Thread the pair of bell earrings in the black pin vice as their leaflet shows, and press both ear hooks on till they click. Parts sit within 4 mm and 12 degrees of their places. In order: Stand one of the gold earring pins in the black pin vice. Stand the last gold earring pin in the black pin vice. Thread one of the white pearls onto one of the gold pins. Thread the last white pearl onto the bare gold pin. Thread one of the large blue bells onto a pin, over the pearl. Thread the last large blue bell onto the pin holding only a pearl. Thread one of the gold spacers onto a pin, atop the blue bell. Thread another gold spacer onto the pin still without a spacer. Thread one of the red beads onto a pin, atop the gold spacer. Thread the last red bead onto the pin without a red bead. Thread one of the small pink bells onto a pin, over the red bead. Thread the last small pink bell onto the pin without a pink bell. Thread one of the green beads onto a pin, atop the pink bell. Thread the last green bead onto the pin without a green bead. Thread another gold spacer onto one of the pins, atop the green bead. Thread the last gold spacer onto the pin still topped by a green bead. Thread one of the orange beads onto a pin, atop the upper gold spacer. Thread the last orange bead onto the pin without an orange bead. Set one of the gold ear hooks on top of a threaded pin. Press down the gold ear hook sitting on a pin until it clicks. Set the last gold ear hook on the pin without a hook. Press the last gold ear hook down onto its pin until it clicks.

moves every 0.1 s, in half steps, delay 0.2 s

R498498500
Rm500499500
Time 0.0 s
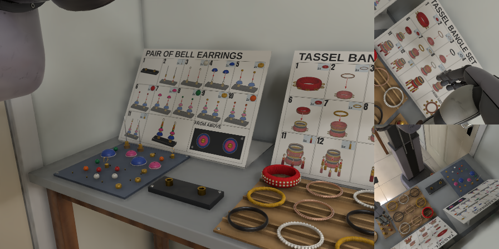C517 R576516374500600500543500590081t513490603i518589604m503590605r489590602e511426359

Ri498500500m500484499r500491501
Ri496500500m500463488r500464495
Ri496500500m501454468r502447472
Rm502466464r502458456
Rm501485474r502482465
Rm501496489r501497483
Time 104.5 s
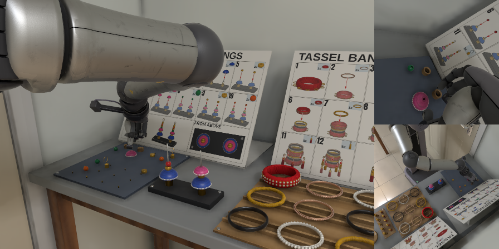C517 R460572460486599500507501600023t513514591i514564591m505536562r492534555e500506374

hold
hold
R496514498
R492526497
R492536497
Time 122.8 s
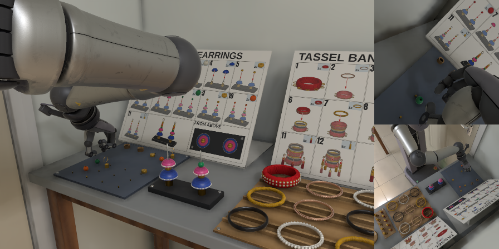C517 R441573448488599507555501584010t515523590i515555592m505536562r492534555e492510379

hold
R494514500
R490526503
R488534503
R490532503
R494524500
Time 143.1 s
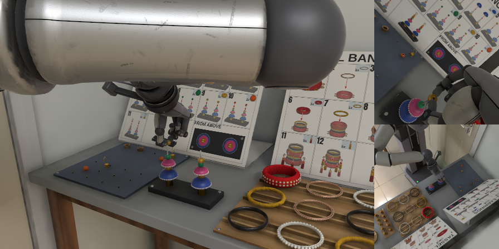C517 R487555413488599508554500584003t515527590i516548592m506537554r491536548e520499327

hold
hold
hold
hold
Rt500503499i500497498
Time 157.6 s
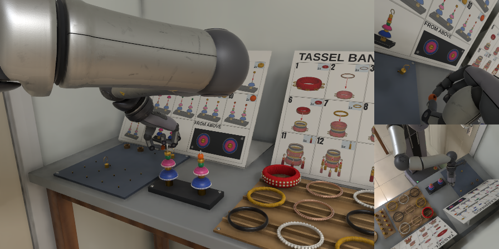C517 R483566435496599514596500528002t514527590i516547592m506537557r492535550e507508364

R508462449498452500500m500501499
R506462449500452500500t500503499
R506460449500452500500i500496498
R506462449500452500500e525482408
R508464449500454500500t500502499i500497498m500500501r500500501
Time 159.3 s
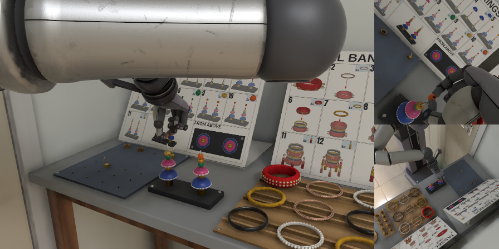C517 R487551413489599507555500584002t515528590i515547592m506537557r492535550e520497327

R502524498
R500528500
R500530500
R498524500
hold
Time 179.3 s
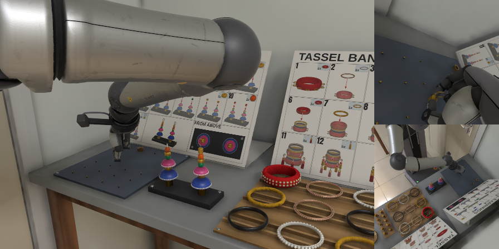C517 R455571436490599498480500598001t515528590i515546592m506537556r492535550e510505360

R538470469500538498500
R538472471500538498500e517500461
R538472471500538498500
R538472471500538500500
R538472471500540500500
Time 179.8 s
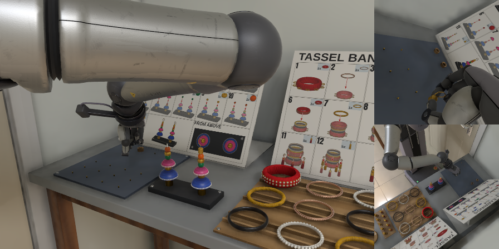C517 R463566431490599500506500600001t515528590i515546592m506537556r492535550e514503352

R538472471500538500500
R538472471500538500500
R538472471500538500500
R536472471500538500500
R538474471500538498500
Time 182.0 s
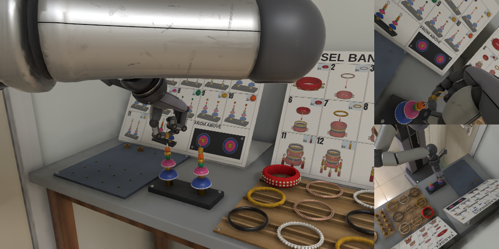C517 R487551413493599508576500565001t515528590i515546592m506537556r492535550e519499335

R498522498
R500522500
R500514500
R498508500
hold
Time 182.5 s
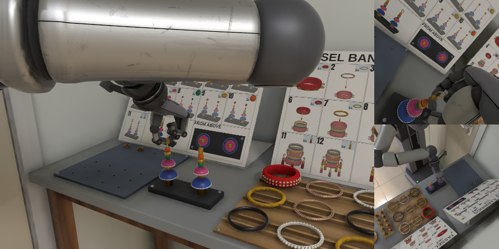C517 R487554413493599508576500565001t515528590i515546592m506537556r492535550e519500335

Rt500503499i501496497
hold
hold
Rt500501500i500498500
Rt501500500i500500501
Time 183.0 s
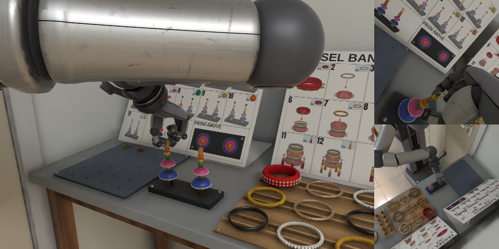C517 R487555413493599508576500565001t515528590i516546591m506537556r492535550e519500335

Rt500499500i500502500
Rt500497499i500503499
Rt500496500i500504500
R498498500i499504500
R498490500498498498500t500500501i499505500m500500503r500499503
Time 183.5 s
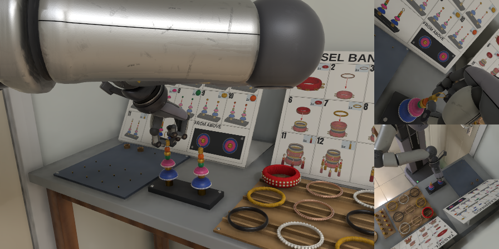C517 R487555413493599508576500565005t515525590i516549592m506537556r492535550e519500335

R498482500494498494500t500501500m500500504r500499504
R496480500491496493500i500502500m500500505r500499504
R494482500489496493500r500500503
hold
R496494500496498496500
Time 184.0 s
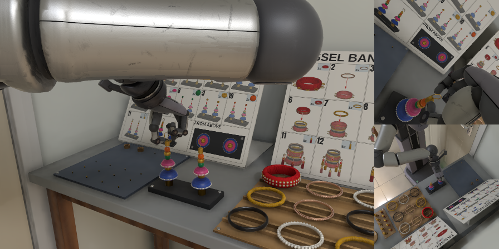C517 R487553413496600505575500566008t515525590i515554592m506536561r492534554e519499336

hold
R498498500
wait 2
Rt500505500i501495500
hold
Ri500495500
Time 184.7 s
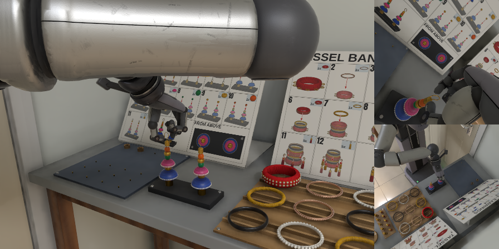C517 R487552413498600502574500567009t515524590i515554592m506537562r492534555e519499338

Ri500497500
hold
Rt500502500
Rt500500499i500497498
Rt500502500i500499500
Rt500501499i500498499
R498500500t500501501i500501501
R498504500
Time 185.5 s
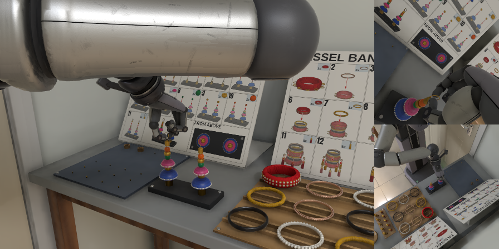C517 R487552413498600503574500567000t515531590i516547591m506537562r492534555e519499338

R500508500
R500512500
R498514500
R498514500
R498518500
R498520498
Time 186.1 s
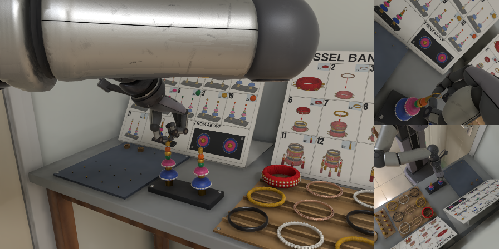C517 R487553413498600503574500567000t515531591i516547592m506537562r492534555e519499338

R498524498t499500500
Rt500501500i500499500
Rt500503499i500496499m500500498r500500498
Rm500500497
Rr500500497
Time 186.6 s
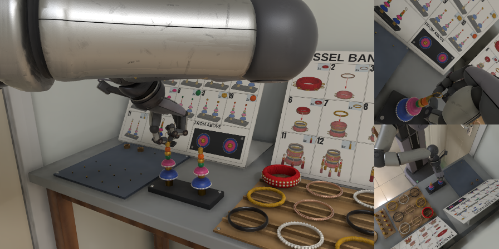C517 R487554413498600504574499567000t515531589i516548591m506537562r492534555e519499338

R500508498m500500497
R500500498
R500498498m500500497r500500498
hold
Rr500501498
hold
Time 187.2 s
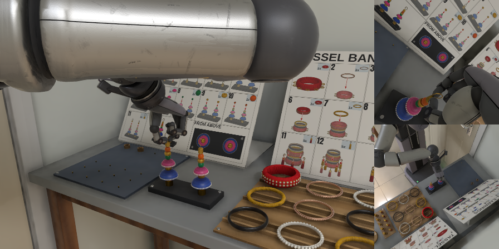C517 R487554413498600503574500567000t515531589i516547591m506537557r492534551e519499338

hold
Rt500501500i500499500
Rt500500499i500500499
Rt500498500i500502500r500499501
R498498500t500497500i500503500
R498478500t500495501i499504500
R498452500t500491501i499509501m500500502r500500501
R498418494500494498500t499491500i498512501m500500504r500500503e505474484
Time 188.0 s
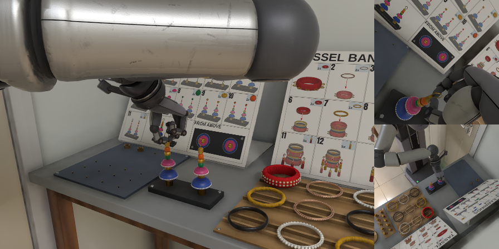C517 R487554413498600503574500567000t514530589i516548590m506537556r492534550e519499338

R499394488498486498500t499491501m500500505r500500504
R500378480498478496500
R502372476498474498500t500497501m500500503r500500502
R502374474496472496500
R500382474496472496500r500500501
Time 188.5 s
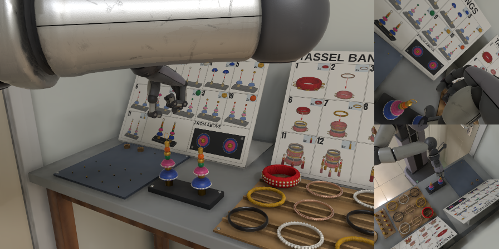C517 R488539412498600502570500571017t514519590i514560591m506537561r492534554e520494335

R500402478496476496500
R499426482498480498500
R499454488
hold
hold
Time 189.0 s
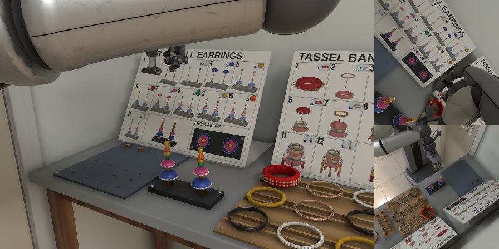C517 R488518407500600500557500582018t514518590i514560591m506537562r492534555e520486327

hold
hold
hold
hold
hold
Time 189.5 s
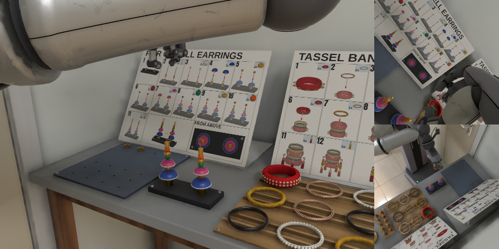C517 R488515406500600500555500584018t514518590i514560591m506537562r492534555e520485326

hold
hold
hold
hold
hold
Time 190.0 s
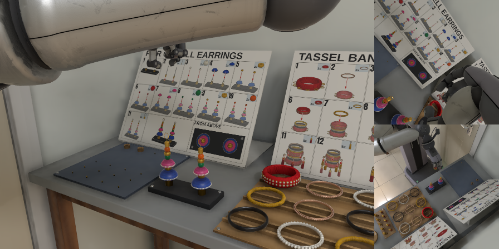C517 R488515406500600500555500584018t514518590i514560591m506537562r492534555e520485326

done
